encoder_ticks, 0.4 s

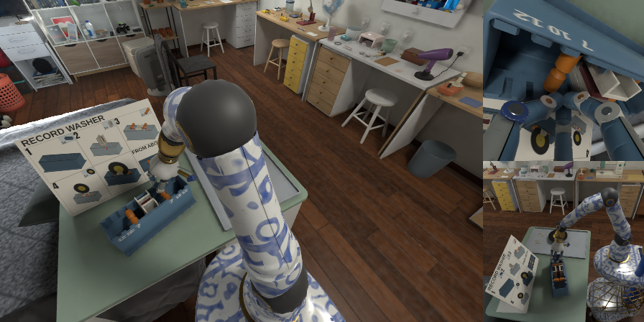R joints -18 20 -11 115 -138 -41 52, 499 161 122, 15 40 -90, -28 89 35, 0, tips 0 -8 147, 7 4 148, -6 3 148. Torso joints 532. Base. Camera 9 113 705, 58 -32 -75, -49 -87 0
1841,2273,1918,3352,479,1583,2642,0,0,-8,147,7,4,148,-6,3,148,532,0,0,2048

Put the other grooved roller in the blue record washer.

1849,2281,1925,3362,499,1601,2619,0,0,-5,145,-1,0,144,1,-1,144,532,0,0,2048
